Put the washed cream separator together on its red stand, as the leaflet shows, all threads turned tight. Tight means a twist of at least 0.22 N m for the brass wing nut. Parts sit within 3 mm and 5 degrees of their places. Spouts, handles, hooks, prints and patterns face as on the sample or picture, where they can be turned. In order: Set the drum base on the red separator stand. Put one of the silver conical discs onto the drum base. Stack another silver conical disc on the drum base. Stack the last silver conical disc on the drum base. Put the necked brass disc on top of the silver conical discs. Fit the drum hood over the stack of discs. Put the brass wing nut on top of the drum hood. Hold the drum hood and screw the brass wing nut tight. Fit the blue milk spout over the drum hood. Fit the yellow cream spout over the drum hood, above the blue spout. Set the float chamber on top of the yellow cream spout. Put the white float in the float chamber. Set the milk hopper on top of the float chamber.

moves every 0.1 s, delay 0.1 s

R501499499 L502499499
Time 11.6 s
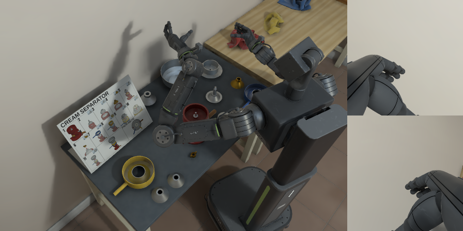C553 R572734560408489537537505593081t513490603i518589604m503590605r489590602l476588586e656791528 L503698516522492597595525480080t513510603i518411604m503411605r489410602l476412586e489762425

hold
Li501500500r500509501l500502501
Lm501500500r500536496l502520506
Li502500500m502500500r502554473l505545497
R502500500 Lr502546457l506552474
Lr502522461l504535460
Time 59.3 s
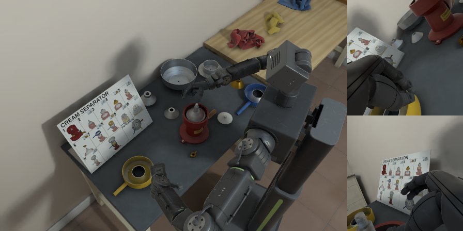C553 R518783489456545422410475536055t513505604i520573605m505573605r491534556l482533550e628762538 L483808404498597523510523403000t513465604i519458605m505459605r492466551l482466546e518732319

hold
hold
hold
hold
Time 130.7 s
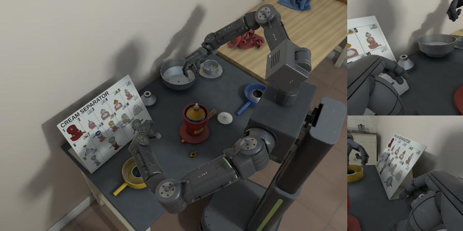C553 R520780529491580440402482492035t512516605i520562605m505563606r492534555l482533550e605706544 L475795453548580537540517410056t512495605i520426605m506426606r491466555l482467550e495746352

hold
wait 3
R501499500
R503498505502502501500
R506495515505505503500
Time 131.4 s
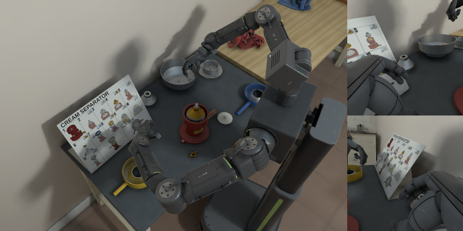C553 R520780529490580441402482492035t512516605i520562605m505563606r492534555l482533550e604707544 L475795453548580537540517410056t512495605i520426605m506426606r491466555l482467550e495746352

R512492528509509506500
R519488542514514509500e536494502
R526486552518518511500e549493500
R533485559522522512500e559497498
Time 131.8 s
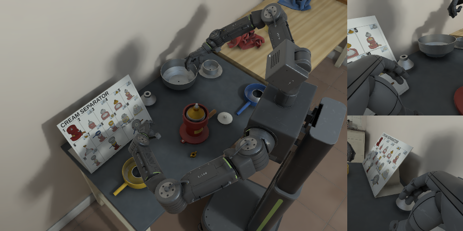C553 R523778539479585451403476501035t512516605i520562605m505563606r492534555l482533550e611706545 L475795453548580537540517410056t512495605i520426605m506426606r491466555l482467550e495746352

R539487560522526511500e566506496
R542491557521529511500e570520494
R541496551518531510500
R536502542512532508500
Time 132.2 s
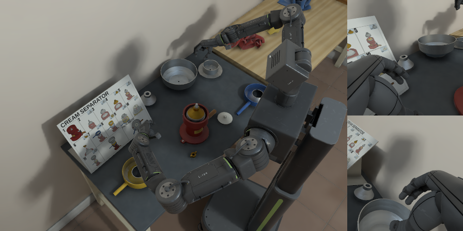C553 R534774559458589481410461520035t512516605i520562605m505563606r492534555l482533550e632706544 L475795453548580537540517410056t512495605i520426605m506426606r491466555l482467550e495746352

R526510532503532505500e550563490
R513518517493529502500
R499526497483522499500
R482528472477511496500e496580492
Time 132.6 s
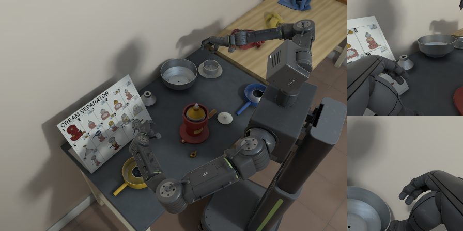C553 R542777571449586501425455549035t512516605i520562605m505563606r492534555l482533550e650724541 L475795453548580537540517410056t512495605i520426605m506426606r491466555l482467550e495746352

R466524448474498495500e478576494
R456514430475486495500e465568495
R453502420478478497500e458555497
R457492419482474498500e456541498
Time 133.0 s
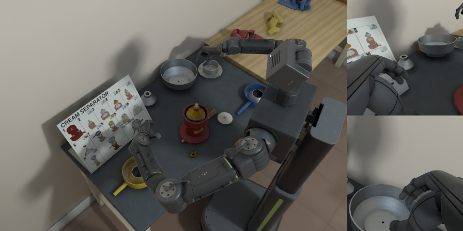C553 R532785555454586476422475558035t512516605i520562605m505563606r492534555l482533550e646748539 L475795453548580537540517410056t512495605i520426605m506426606r491466555l482467550e495746352

R466486428487475500500
R476485443491479501500
R486488463494486501500
R494493481497492501500
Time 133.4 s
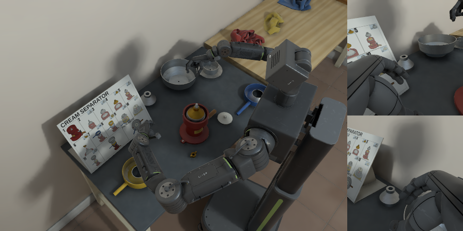C553 R521781532464581453409482539035t512516605i520562605m505563606r492534555l482533550e633760538 L475795453548580537540517410056t512495605i520426605m506426606r491466555l482467550e495746352

hold
hold
hold
R499500500500501500500i500501500
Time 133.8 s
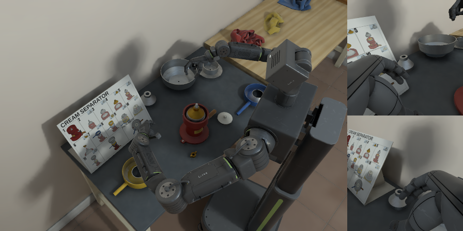C553 R520780529466580450408483535035t512516605i520562605m505563606r492534555l482533550e631761538 L475795453548580537540517410056t512495605i520426605m506426606r491466555l482467550e495746352

R493502500500503499500t500494500i500506500m500505500
R484506501500507498500i500507500m500506500
R472511502500512497500
R460514503501517496500
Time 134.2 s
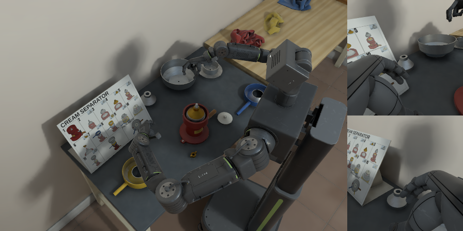C553 R517781529465580451409484538044t512511605i520568605m505568606r492534555l482533550e629762538 L475795453548580537540517410056t512495605i520426605m506426606r491466555l482467550e495746352

R451517503501520496500
R445519503501523495500
R443520503501524495500
R442521503501525495500
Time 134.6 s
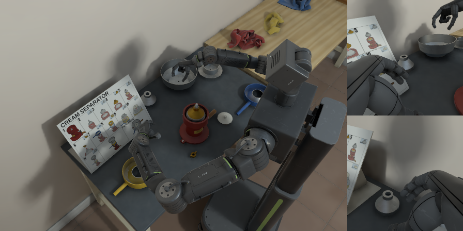C553 R501787531460582459418489557047t512510605i520569605m505569606r492534555l482533550e615769534 L475795453548580537540517410056t512495605i520426605m506426606r491466555l482467550e495746352

R442521502502525495500
R442521502502525494500
R444521502502524494500
R447521502501523495500
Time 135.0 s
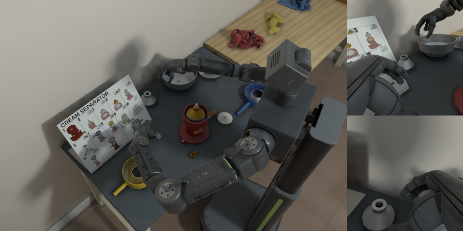C553 R482795533456585471436493576047t512510605i520569605m505569606r492534555l482533550e594775525 L475795453548580537540517410056t512495605i520426605m506426606r491466555l482467550e495746352

R456524500502520496500
R465527498501517497500
R476527497501512498500
R485524497501507499500
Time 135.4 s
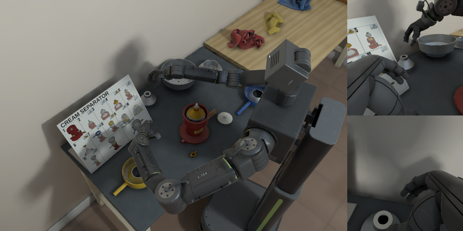C553 R468803533456588481453495588047t512510605i520569605m505569606r492534555l482533550e576774514 L475795453548580537540517410056t512495605i520426605m506426606r491466555l482467550e495746352

R493516499
hold
R501503500
hold
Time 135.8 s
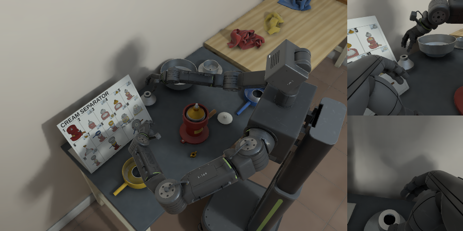C553 R465808533455588484457495590047t512510605i520569605m505569606r492534555l482533550e571773510 L475795453548580537540517410056t512495605i520426605m506426606r491466555l482467550e495746352

hold
hold
R499507499
R497515499500500499500
R494523498
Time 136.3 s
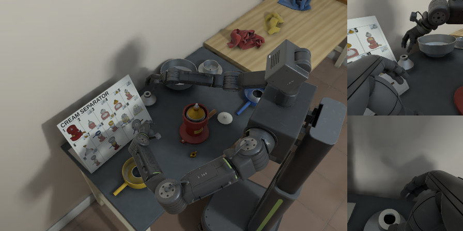C553 R465809533455588484457495590047t512510605i520569605m505569606r492534555l482533550e571773509 L475795453548580537540517410056t512495605i520426605m506426606r491466555l482467550e495746352

R493526497
R494523497
R496517497
R498510499
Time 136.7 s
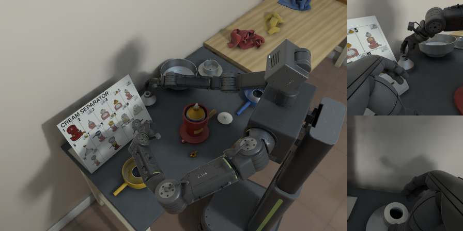C553 R462817532456588484457495590047t512510605i520569605m505569606r492534555l482533550e567772506 L475795453548580537540517410056t512495605i520426605m506426606r491466555l482467550e495746352

hold
R501501500
hold
hold
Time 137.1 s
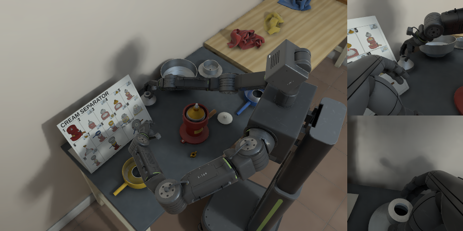C553 R461819531456588484457495590047t512510605i520569605m505569606r492534555l482533550e565771504 L475795453548580537540517410056t512495605i520426605m506426606r491466555l482467550e495746352

Rt501507500i500495500m500495500
hold
Ri500495500m500495500
Rt500500499i500495500m501494500
Rt500499500i500495500m501494500
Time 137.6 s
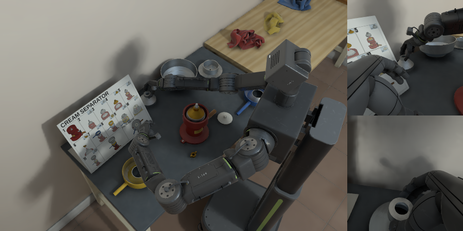C553 R461819531456588484457495590036t513515605i520564605m505564606r492534555l482533550e565771504 L475795453548580537540517410056t512495605i520426605m506426606r491466555l482467550e495746352

Ri500495500m500499499
Ri500495500
Rt500502500i499500500m500498499
Rt501510498i499497499m500493499r500500499l500500499
Rt501517497i499494498m500491498r500500497l500500498
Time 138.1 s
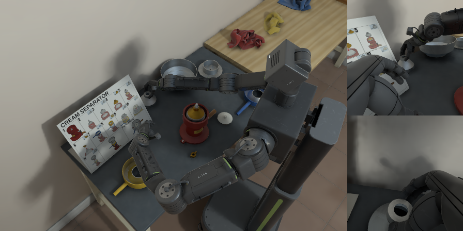C553 R461819531456588484457495590035t513513605i520560605m505561605r492534555l482533550e565771504 L475795453548580537540517410056t512495605i520426605m506426606r491466555l482467550e495746352

R502495500t501518497i499492499m500491498l501500498
R502487500i499492499l501501498
R503475499500499500500t501516497r500500498l501501498
R505463497500496500500m499490497r500500498e508498515
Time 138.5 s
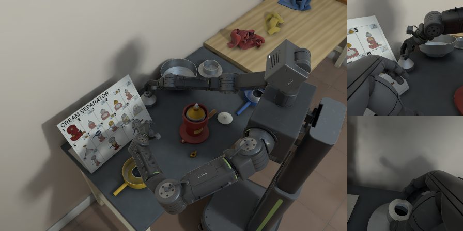C553 R461818531456589484457495590032t513515605i520560606m506560605r492534552l483533547e566771504 L475795453548580537540517410056t512495605i520426605m506426606r491466555l482467550e495746352

R510456493500492501500r500500498l500500498e515500521
R518454488500487501500t501518496i499491498m499490497r500500498l500500498
R527455481500482500500t502520495i499490497m500489496r500500498
R534455475500478500500t502523494i499489497m500488496r500501498l500500498
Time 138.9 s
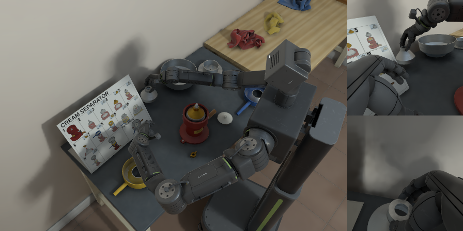C553 R464804529457588480449494586032t513515605i519559606m505560605r492534550l482534545e570772510 L475795453548580537540517410056t512495605i520426605m506426606r491466555l482467550e495746352

R539454471499476500500
R541454469499474500500l500501499
R541455468499474500500r499501499
R540456469500473499500
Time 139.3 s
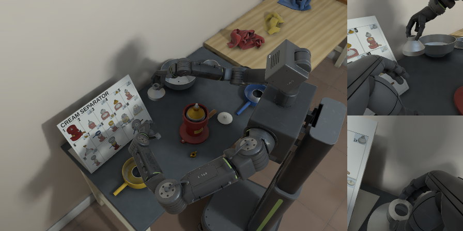C553 R478788518465588469426494568031t513516605i520559605m505560605r492535548l482534543e583773521 L475795453548580537540517410056t512495605i520426605m506426606r491466555l482467550e495746352

R540456469500473499500e521485525
R540456469500473500500e520476530
R540456468499473500500e520468533
R541457467499474500500e518464532
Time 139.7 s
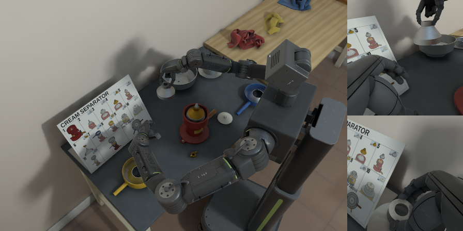C553 R489776509474589462412494547031t513516605i520559605m505560605r491535548l482534543e589770527 L475795453548580537540517410056t512495605i520426605m506426606r491466555l482467550e495746352

R541458467499474499500e517461530
R542460466499474499500e515462526
R542462464499473499500e513464522
R544465462499473499500e510470516
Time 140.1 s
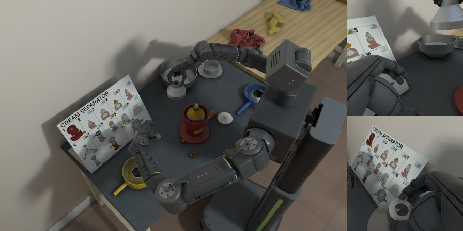C553 R502763498486589456402494520031t513516605i520559605m505560605r491535548l482534543e595759537 L475795453548580537540517410056t512495605i520426605m506426606r491466555l482467550e495746352

R544469461499474500500e510471514
R543474460499476500500e508478510
R538482464499479500500t501522494i499490497r500501499l500501499
R532491469499483499500
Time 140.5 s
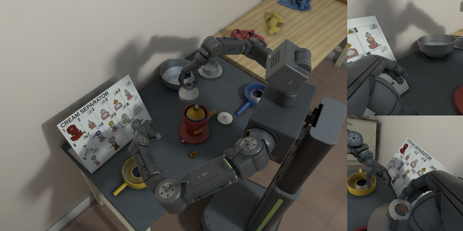C553 R516754486498589454400494493031t513516605i520559605m505560605r491535548l482535543e599749542 L475795453548580537540517410056t512495605i520426605m506426606r491466555l482467550e495746352

R524503477499486499500
R516514484499488500500
R510525491500491500500
R505532495500494500500
